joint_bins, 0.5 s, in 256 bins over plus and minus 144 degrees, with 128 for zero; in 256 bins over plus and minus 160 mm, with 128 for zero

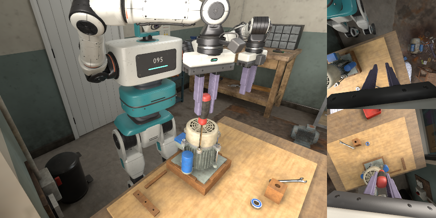R joints 133 10 -119 73 -45 88 67, 483 -58 329, 0 -1 -100, -28 -96 1, 29. L joints 120 61 -100 110 110 -101 50, 400 289 270, 0 0 -100, 0 100 0, 30. Torso joints 389. Base. Camera 808 -420 597, -73 49 -49, 57 82 -2

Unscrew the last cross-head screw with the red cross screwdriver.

124 130 135 128 122 131 81 1 128 128 128 128 128 128 128 59 128 128 128 128
